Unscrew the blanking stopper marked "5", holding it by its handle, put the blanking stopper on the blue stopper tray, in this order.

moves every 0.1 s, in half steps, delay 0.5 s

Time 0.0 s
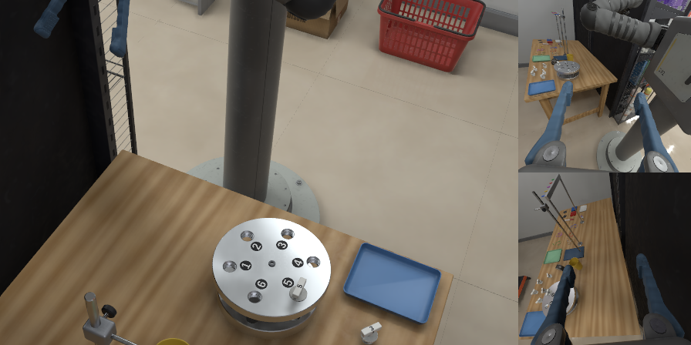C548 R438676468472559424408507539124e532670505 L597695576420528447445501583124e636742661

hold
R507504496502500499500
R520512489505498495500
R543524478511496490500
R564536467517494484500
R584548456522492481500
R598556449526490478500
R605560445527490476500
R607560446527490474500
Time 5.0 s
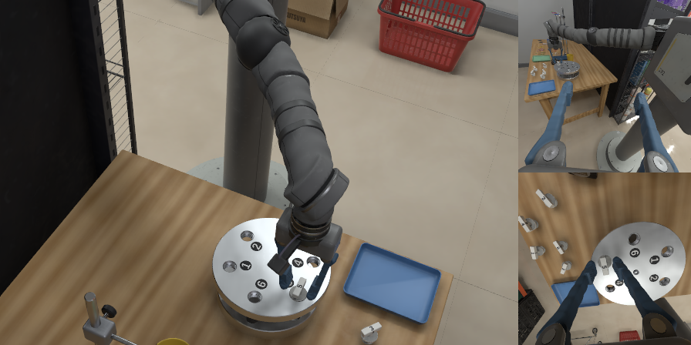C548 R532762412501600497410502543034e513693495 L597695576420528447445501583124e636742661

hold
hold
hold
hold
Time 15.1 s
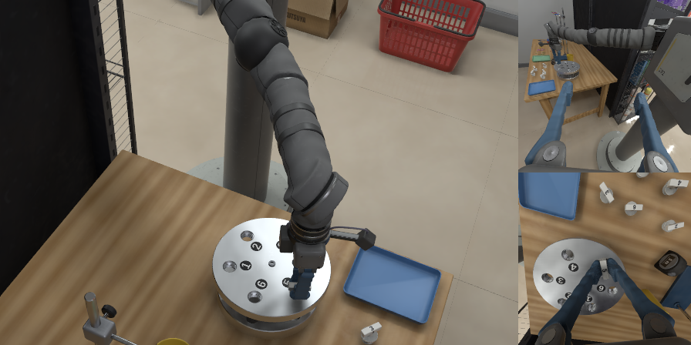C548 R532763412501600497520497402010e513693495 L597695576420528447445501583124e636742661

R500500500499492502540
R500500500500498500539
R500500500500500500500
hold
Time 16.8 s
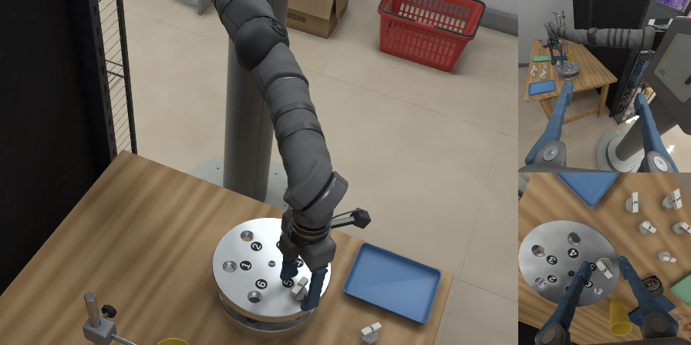C548 R532763412501600497527497404056e513693495 L597695576420528447445501583124e636742661

R500500500501636496500
R500500500501636496500
R500500500501638496500
R500500500501638496500
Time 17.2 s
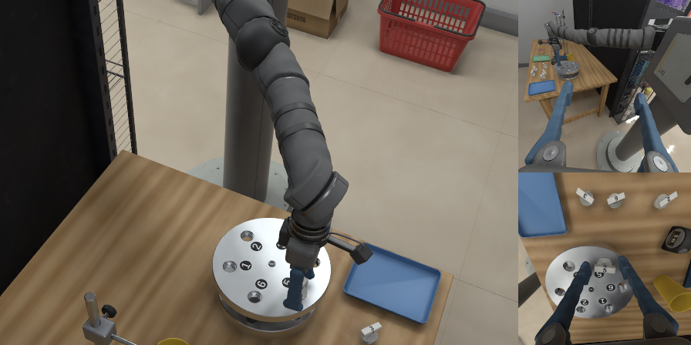C548 R532763412501600497447498415056e513693495 L597695576420528447445501583124e636742661

R500500500501636496500
R500500500501636496500
R500500500501636496500
R500500500501636496500
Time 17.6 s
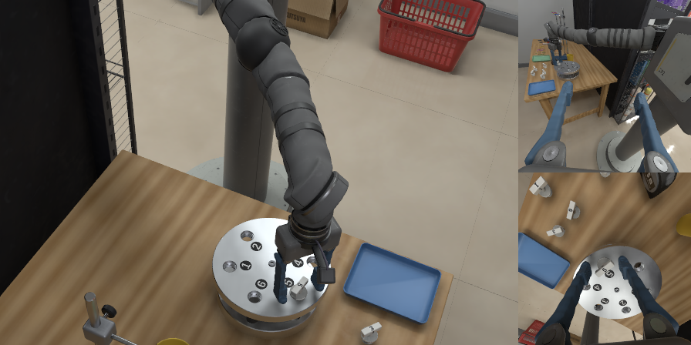C548 R532763412501600497401500483056e513693495 L597695576420528447445501583124e636742661

R500500500501636496500
R502500501502636494500
R502500501502638494500
R500500500501638496500
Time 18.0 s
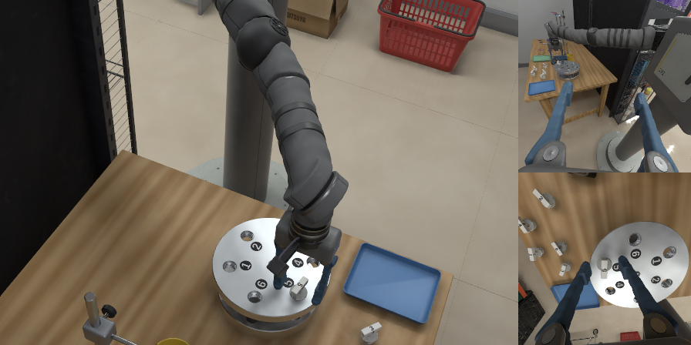C548 R532763412501600497421503562056e513693495 L597695576420528447445501583124e636742661

R500500500501636496500
R500500500501636496500
R500500500502636494500
R498500499502636494500
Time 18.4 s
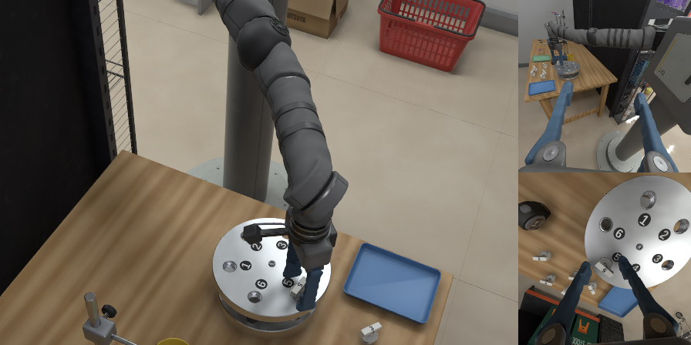C548 R532763412501600497493503600056e514693496 L597695576420528447445501583124e636742661

R498500499502636494500
R500500500503634497474
R500500500503618497500
R498500499501596498500
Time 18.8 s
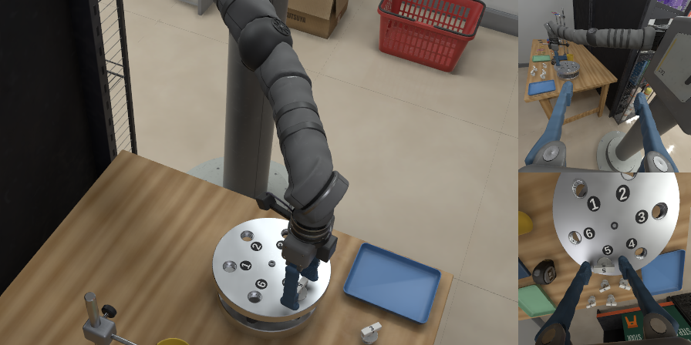C548 R532763412501600497569502572056e514693496 L597695576420528447445501583124e636742661

R500502500501560498500
hold
R500500500
R500498500500502500470
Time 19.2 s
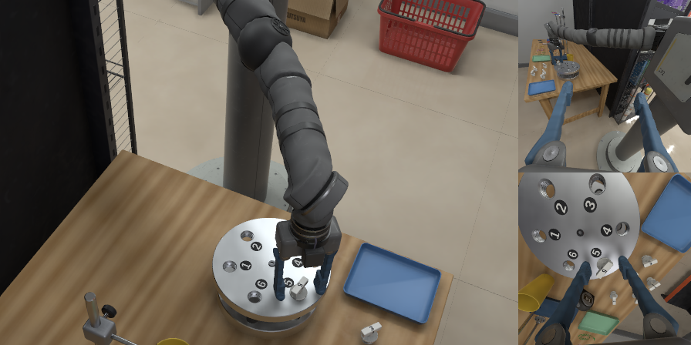C548 R532763412501600497600499500056e513692495 L597695576420528447445501583124e636742661

hold
R500500500
hold
R500500500500494500500
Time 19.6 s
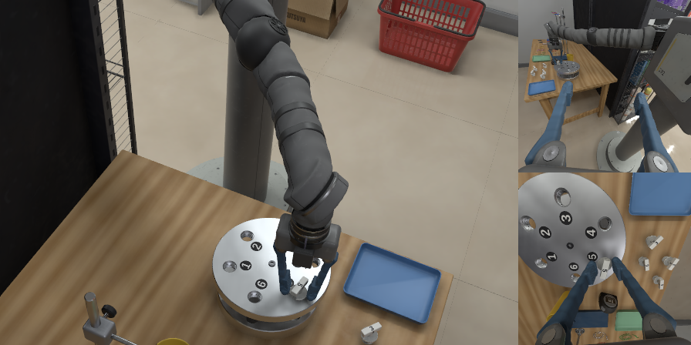C548 R532763412501600497597498474030e513692495 L597695576420528447445501583124e636742661

R500498500500472500500
R500498500499442502500
R500498500499410502500
R500498500499384504500
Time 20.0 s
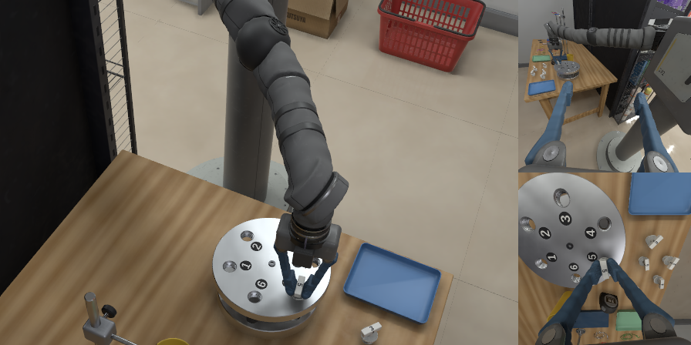C548 R532763412501600497596498474010e513693495 L597695576420528447445501583124e636742661

R500498500499370504500
R500498500497364505500
R500498500497364505500e507512506
R500498500497364505500
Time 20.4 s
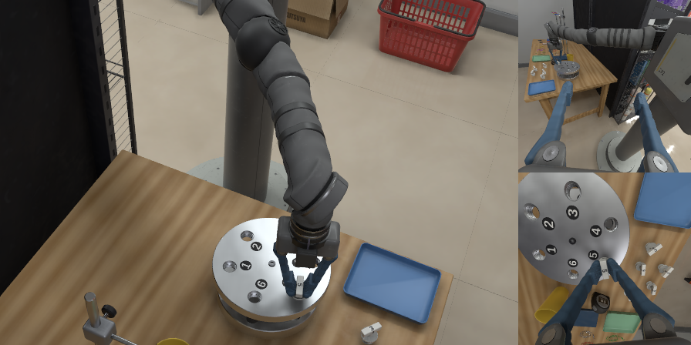C548 R532763412501600497600499503010e513692495 L597695576420528447445501583124e636742661

R500498500498364506500
R500498500499364504500
R500498500499362504500
R500498500499362504500
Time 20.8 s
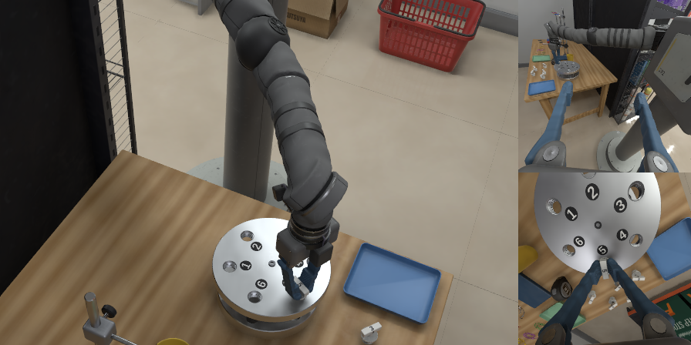C548 R532763412501600497567502574010e514693496 L597695576420528447445501583124e636742661

R500498500498362506500
R500498500498364506500
R500498500497364505500
R500500500497364503500
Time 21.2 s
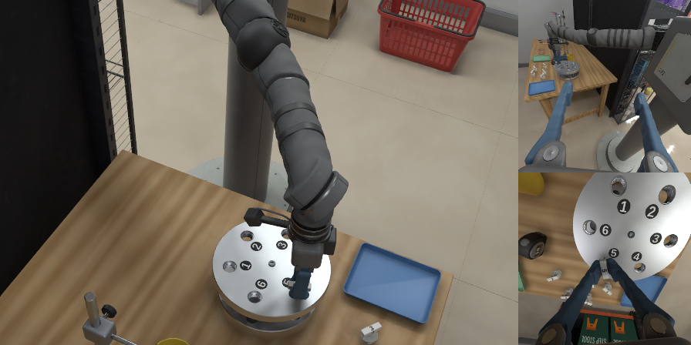C548 R532763412501600497490503599010e513693495 L597695576420528447445501583124e636742661

R500498500499364504500
R500498500498362506500
R500498500498362506500
R500498500499362504500
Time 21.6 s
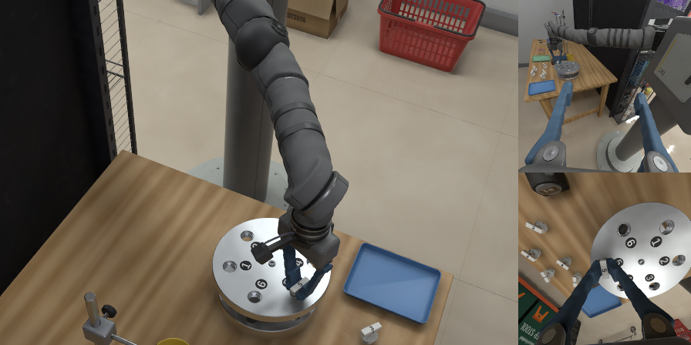C548 R532762412501600497419503559010e513693495 L597695576420528447445501583124e636742661

R500498500499364504500
R500500500499364504500
R500500500497364503500
R500500500499362504500
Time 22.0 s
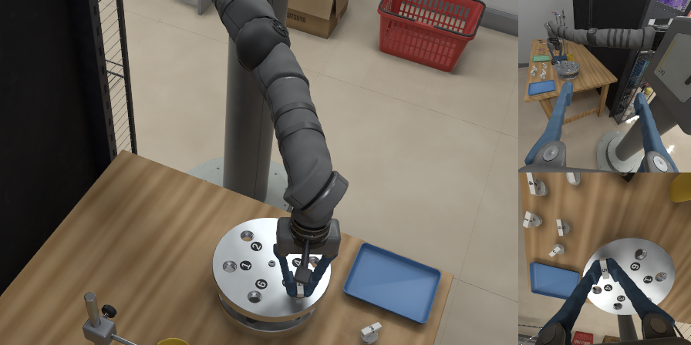C548 R532762412501600497402500480010e514693496 L597695576420528447445501583124e636742661

R500500500498362506500
R500500500498364506500
R500500500499364504500
R500500500499366504500
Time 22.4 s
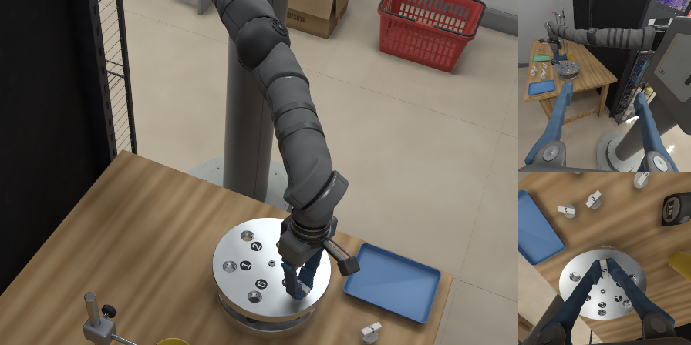C548 R532762412501600497449498414010e513693496 L597695576420528447445501583124e636742661

R500500500499382504500
R500500500499404504540
R500500500499440502540
R500500500499472502540
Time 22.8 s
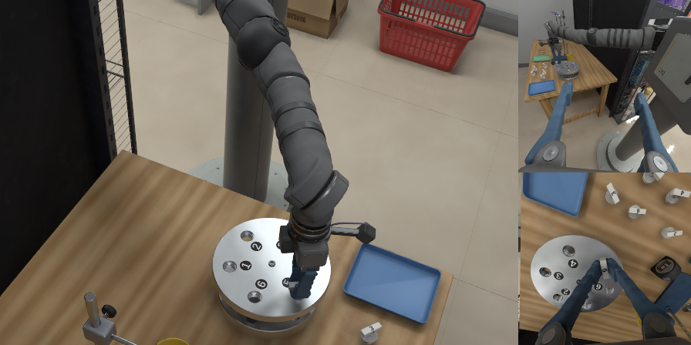C548 R532762412501600497530497405010e513693495 L597695576420528447445501583124e636742661

R500500500500492500540
R500500500500498500540
hold
hold
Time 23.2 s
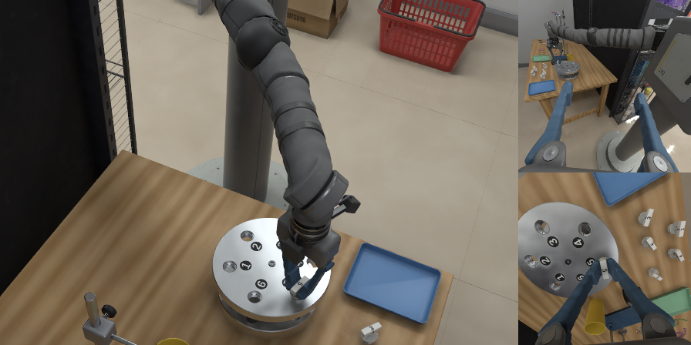C548 R532762412501600497579497439010e513693495 L597695576420528447445501583124e636742661

hold
R500500500500528500500
R500500500501558498500
R500500500501594498500
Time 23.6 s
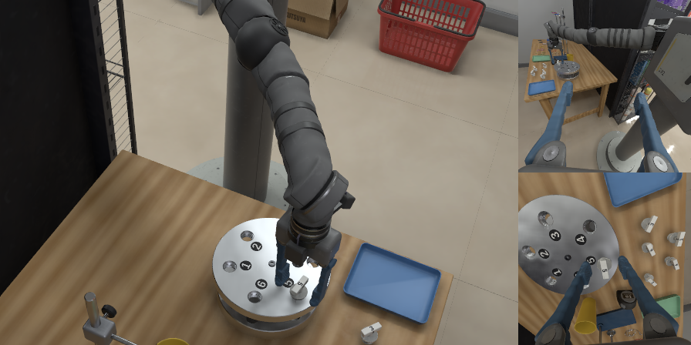C548 R532762412501600497582497442055e513693495 L597695576420528447445501583124e636742661

R499500502501616496500
R500500500501630496500
R500500500501634496500
R500500500501636496500
R500500500501636496500
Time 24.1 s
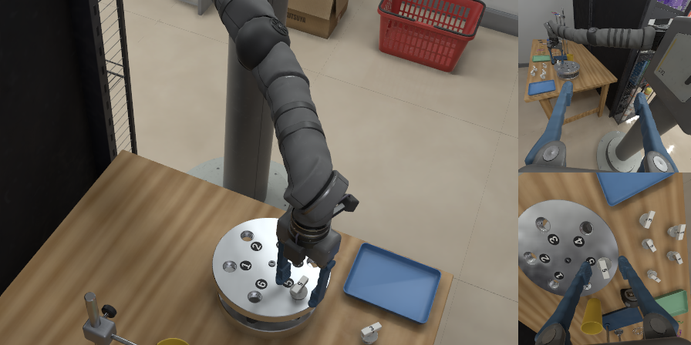C548 R532762412501600497568497426055e513693495 L597695576420528447445501583124e636742661

R502500501501638496500
R500500500501638496500
R500500500502636494500
R500500500502636494500
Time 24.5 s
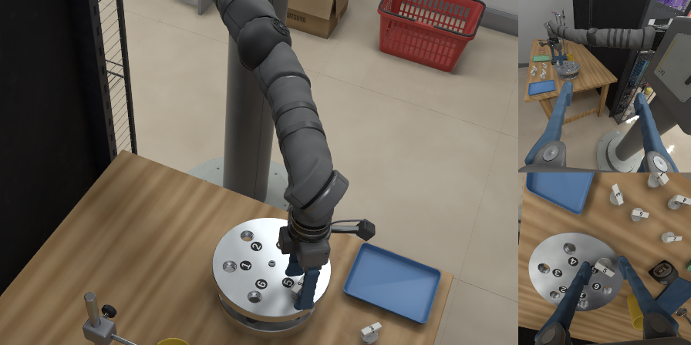C548 R532762412501600497496497400055e514693496 L597695576420528447445501583124e636742661

R500500500501636496500
R500500500501636496500
R500500500501636496500
R500500500501638496500
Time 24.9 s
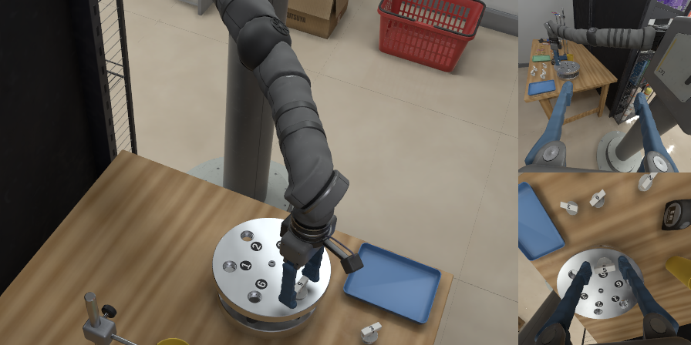C548 R532762412501600497423499436055e514693496 L597695576420528447445501583124e636742661

R500500500501638496500
R500500500501636496500
R500500500501636496500
R500500500502636494500
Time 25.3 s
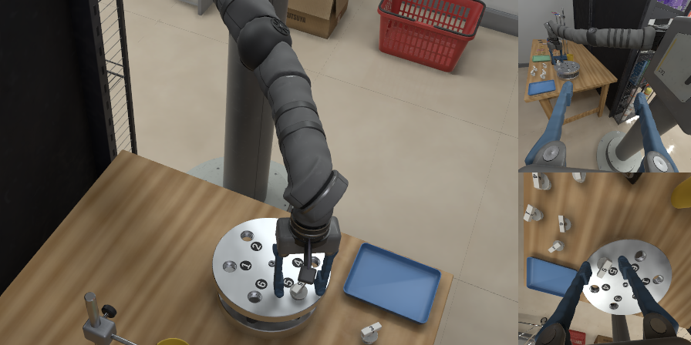C548 R532762412501600497401502514055e514693496 L597695576420528447445501583124e636742661

R500500500502636494500
R500500500502636494500
R500500500503636497500
R500500500503636497500
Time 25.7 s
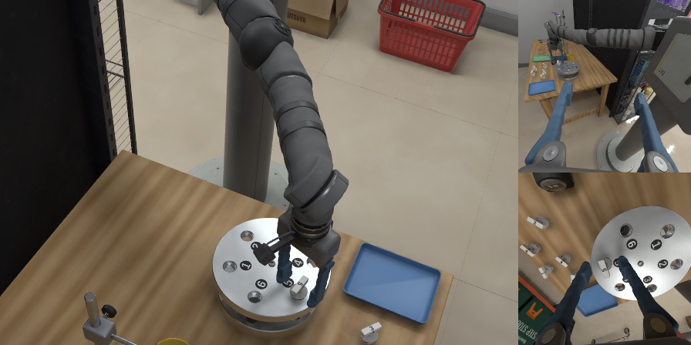C548 R532762412501600496444503583055e515693496 L597695576420528447445501583124e636742661

R498500499501636496500
R498500499501638496500
R502502501502638494500
R500500500502634494475
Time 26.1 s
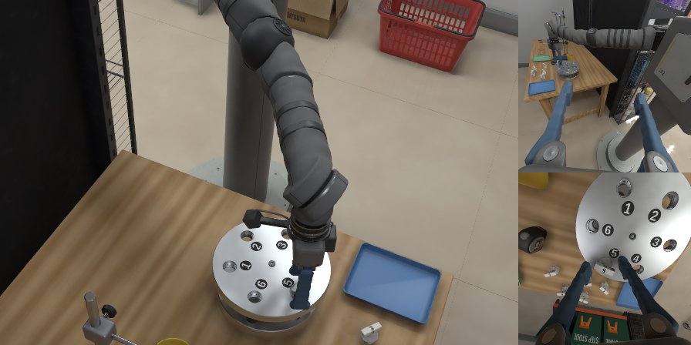C548 R532762412501600496524503597055e515693496 L597695576420528447445501583124e636742661

R500500500501618496500
R500500500501594496500
R500500500501558498500
R500500500501528498500
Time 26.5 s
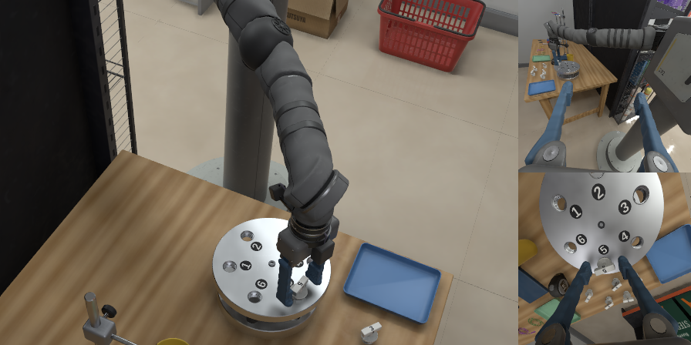C548 R532762412501600497588501547055e514693496 L597695576420528447445501583124e636742661

hold
R500500500500502500470
hold
hold
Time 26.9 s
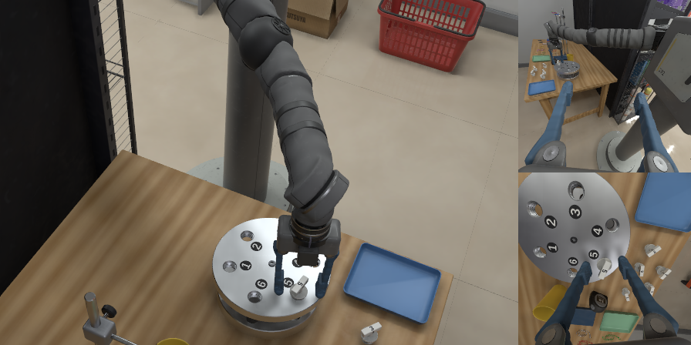C548 R532762412501600497598498481053e515693496 L597695576420528447445501583124e636742661

hold
R500498500500494500500
R500498500499472502500
R500498500499444502500
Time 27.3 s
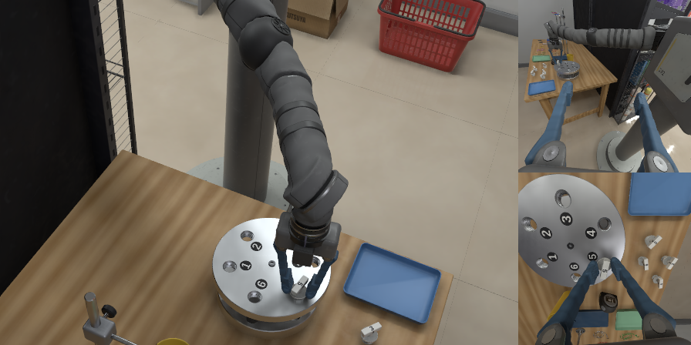C548 R532762412501600497597498474011e515693496 L597695576420528447445501583124e636742661

R500498500499410504500
R500498500499384504500
R500498500499370504500e494504498
R500498500499364504500
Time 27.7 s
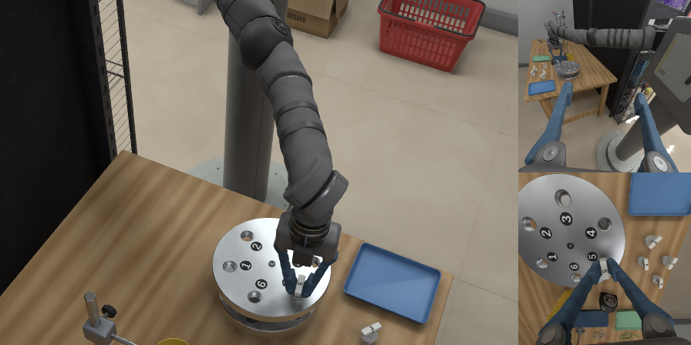C548 R532762412501600497597498476010e515693496 L597695576420528447445501583124e636742661

R500498500498364506500
R500498500497364505500
R502498501497364503500
R502498501499364504500
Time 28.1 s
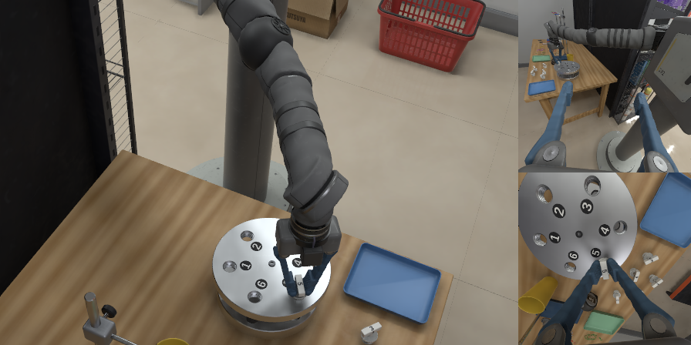C548 R532762412501600497595500531010e514693496 L597695576420528447445501583124e636742661

R502498501498362506500
R502498501498362506500
R502498501499362504500
R502498501499364504500
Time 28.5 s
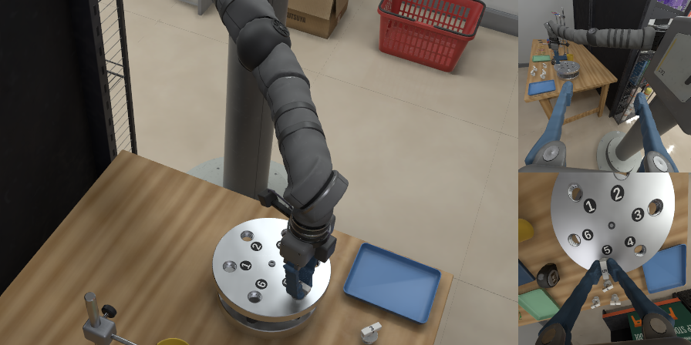C548 R532762412501600497541503591010e514694496 L597695576420528447445501583124e636742661

R502498501499364504500
R501498502498364506500
R501498502498362506500
R501498502499362504500
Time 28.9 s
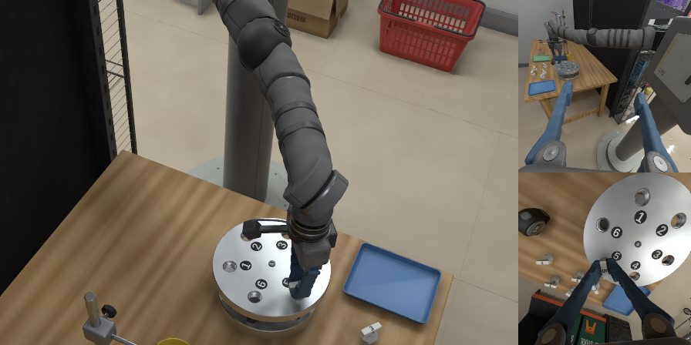C548 R532762412501600497460503591010e513693496 L597695576420528447445501583124e636742661

R501498502499362504500
R499498502499364504500
R499498502499364504500
R499498502499364504500
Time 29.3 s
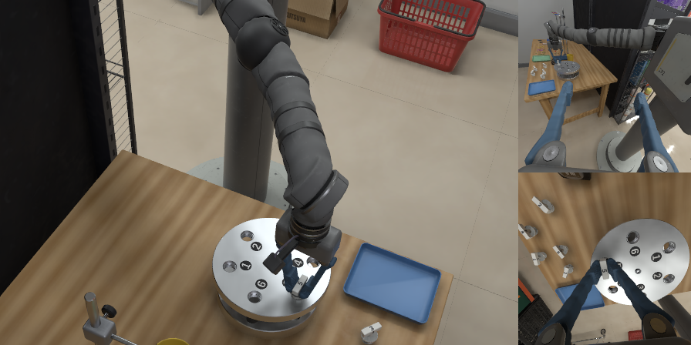C548 R532762412501600497405502532010e514693496 L597695576420528447445501583124e636742661

R499498502499362504500
R499500502498362506500
R499500502498364506500
R499500502498364506500
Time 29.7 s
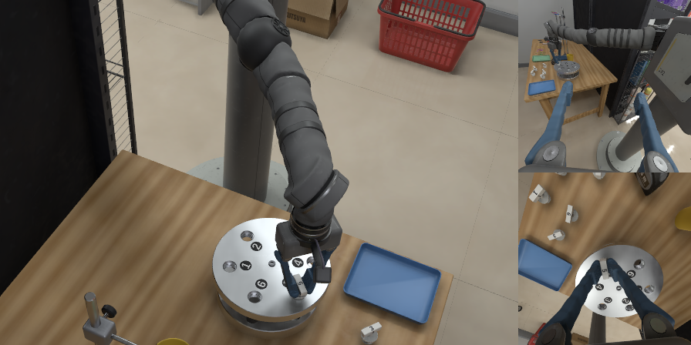C548 R532762412501600497413499451010e514693496 L597695576420528447445501583124e636742661

R499500502499364504500
R500500500499366504500
R498500499499382504500e492504498
R498500499499404504540
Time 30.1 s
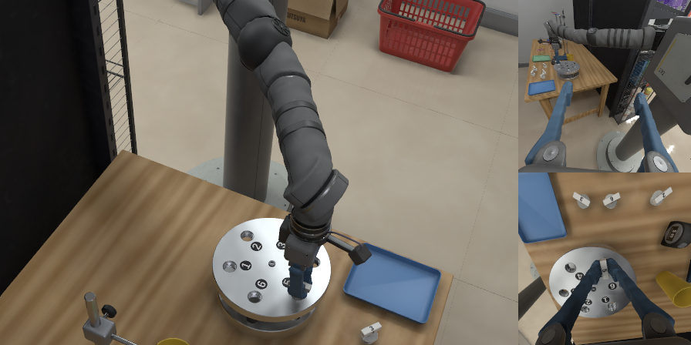C548 R532761412501600497479497402010e514693496 L597695576420528447445501583124e636742661

R498500499499440504540
R500500500499472502540
R500500500499492502540
R500500500500498500540
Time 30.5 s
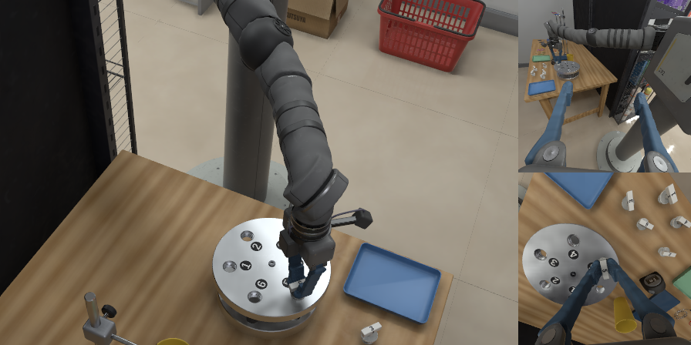C548 R532761412502600497557496418010e514693496 L597695576420528447445501583124e636742661

R500500500500500500534
hold
hold
hold
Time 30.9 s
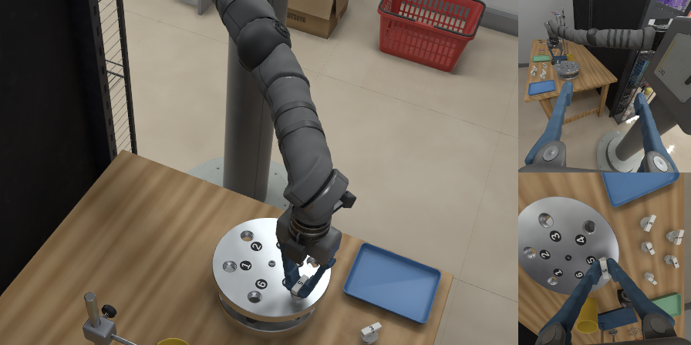C548 R532761412501600497581497442013e514694496 L597695576420528447445501583124e636742661

hold
R500500500500526500500
R500500500501558498500
R500500500501592496500
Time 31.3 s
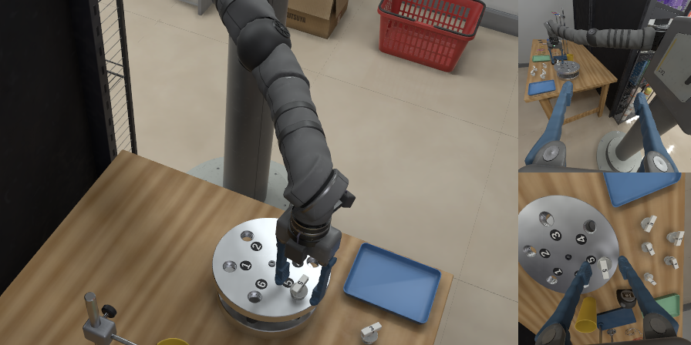C548 R532761412501600497581497442055e514694496 L597695576420528447445501583124e636742661

R500500500501616496500
R500500500501630496500
R502500501501636496500
R502500501502636494500
R500500500502636494500
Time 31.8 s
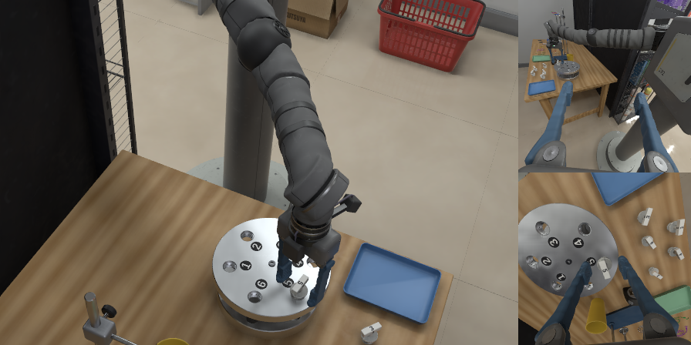C548 R532761412501600497561497421055e514694496 L597695576420528447445501583124e636742661

R500500500501636496500
R500500500501636496500
R500500500501636496500
R500500500501636496500
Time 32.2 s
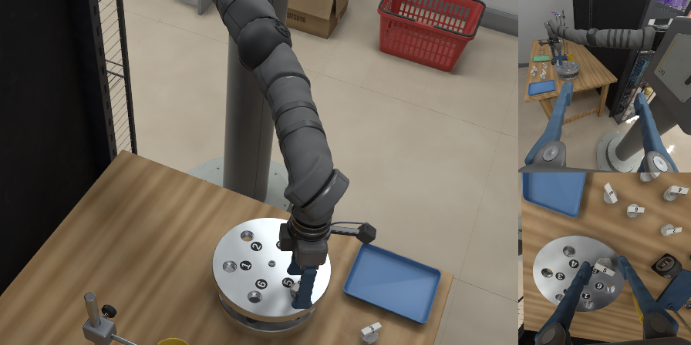C548 R532761412501600497485497401055e514694496 L597695576420528447445501583124e636742661

R500500500501638496500
R501500498501638496500
R500500500502636494500
R498500499502636494500
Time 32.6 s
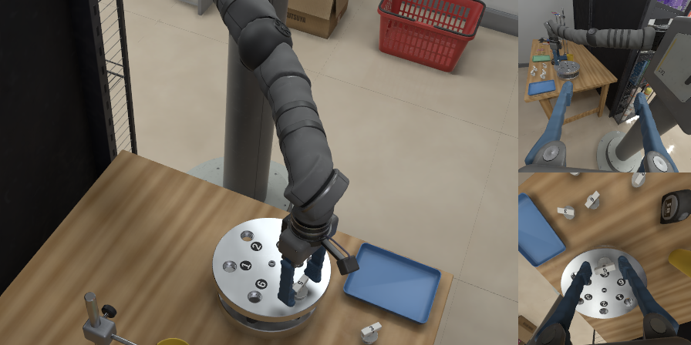C548 R532761412501600497417499444055e514694496 L597695576420528447445501583124e636742661

R500500500501636496500
R500500500501636496500
R500500500501636496500
R500500500501636496500
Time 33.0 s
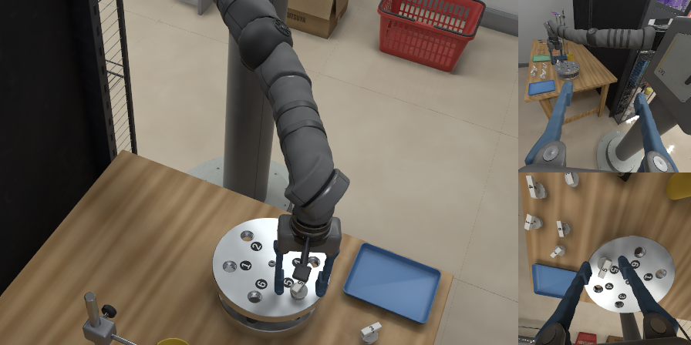C548 R532761412501600497403502525055e514693496 L597695576420528447445501583124e636742661

R500500500501638496500
R498498499502638494500
R500500500502636494500
R500500500502636494500
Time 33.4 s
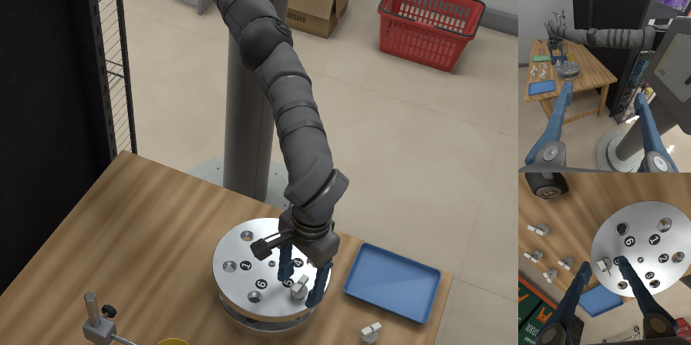C548 R532761412501600496453504588055e515694496 L597695576420528447445501583124e636742661

R500500500502636494500
R500500500502636494500
R500500500503636497500
R500500500503634497475
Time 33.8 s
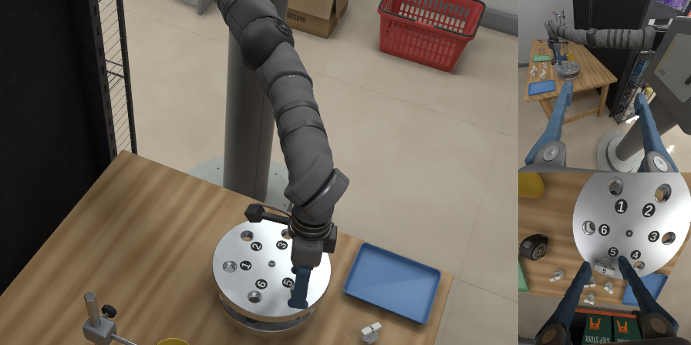C548 R532761412501600496534503594055e515694496 L597695576420528447445501583124e636742661

R500498500501618496500
R500500500501596496500
R502502501501560498500
hold
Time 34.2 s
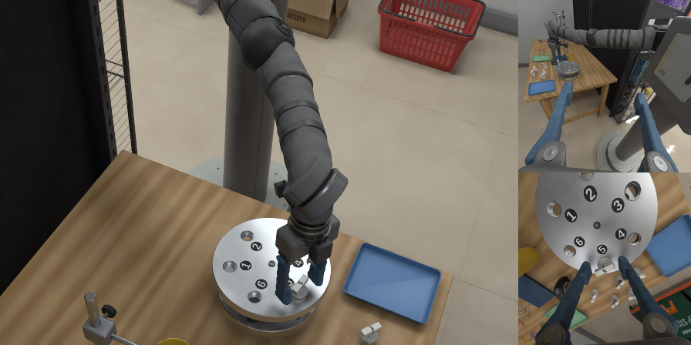C548 R532761412501600497593500538055e515693496 L597695576420528447445501583124e636742661

R500500500
R500500500500500500470
hold
hold
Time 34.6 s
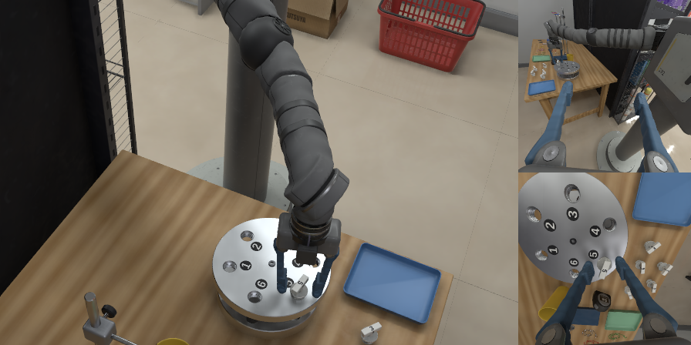C548 R532761412501600497597498478030e514693496 L597695576420528447445501583124e636742661

hold
R500498500500496500500
R500498500500476500500
R500498500499448502500
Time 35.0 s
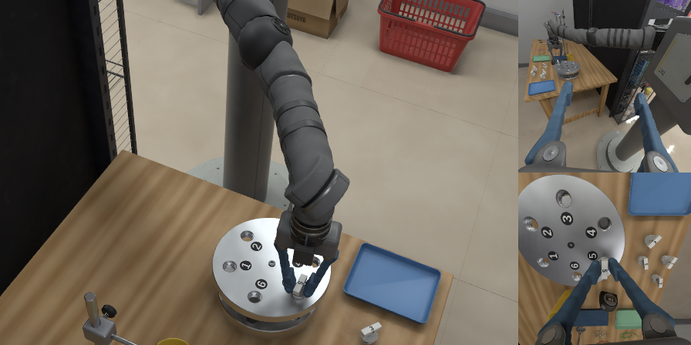C548 R532761412501600497597499474010e514693496 L597695576420528447445501583124e636742661

R500498500499412502500
R500498500499386504500
R500498500499370504500
R500498500497364505500
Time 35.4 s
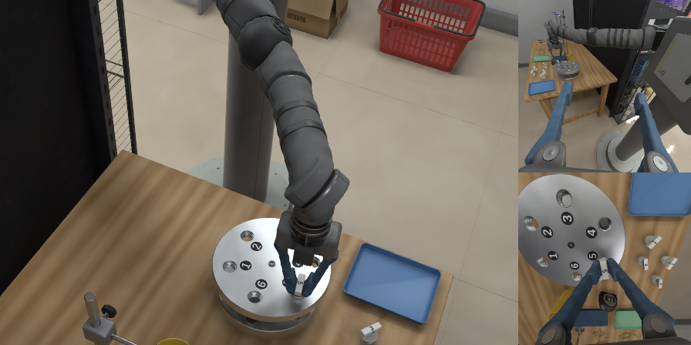C548 R532761412501600497598498479010e514693496 L597695576420528447445501583124e636742661

R500498500497364503500
R500498500498364506500
R500498500498364506500
R500498500498362506500e496504499
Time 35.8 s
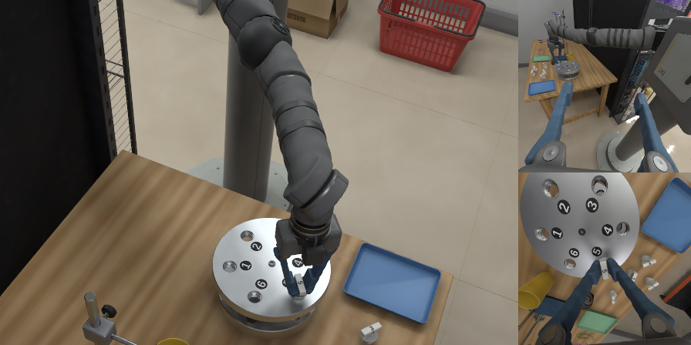C548 R532761412501600497592500539010e514692496 L597695576420528447445501583124e636742661

R502498501499362504500
R502498501499362504500
R502498501499364504500
R502498501498364506500
